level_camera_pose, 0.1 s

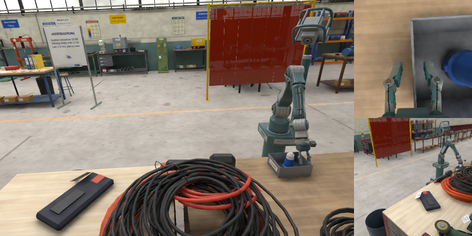R 663 690 940, 2 87 -50, -100 0 -5, 32. Base. Camera 1609, -2 39 92, 100 4 0
R666672485502587450400500495032 B500500500

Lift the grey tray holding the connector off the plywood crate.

R666672485502587450400500495000
